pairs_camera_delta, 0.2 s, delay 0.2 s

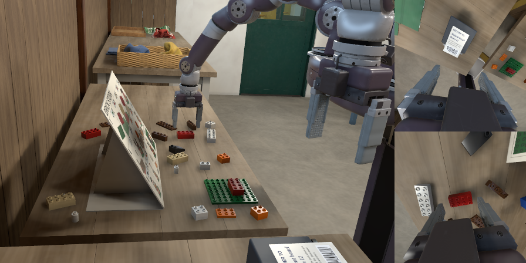R -41 -28 1408, -7 93 35, -97 1 -23, 79. L 219 16 580, -7 93 35, -43 -34 83, 94. Base. Camera 525, 7 -93 -35

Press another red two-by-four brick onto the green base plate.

R: position x=-2 y=+22 z=+7 | L: position x=+0 y=+0 z=+0
